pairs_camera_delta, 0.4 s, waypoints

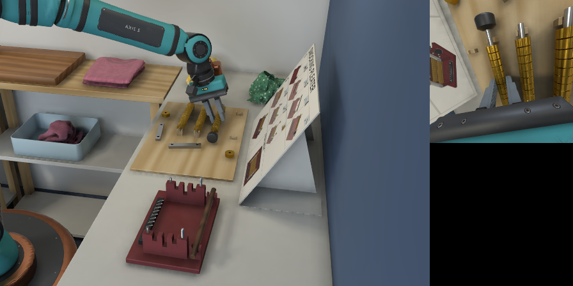R 8 -77 1383, 31 84 45, -94 19 29, 20. Camera 688, 2 -85 -52

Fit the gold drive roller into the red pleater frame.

position x=-5 y=-46 z=-63 rotation rx=+0.0 ry=+0.1 rz=-0.3 grip=-20
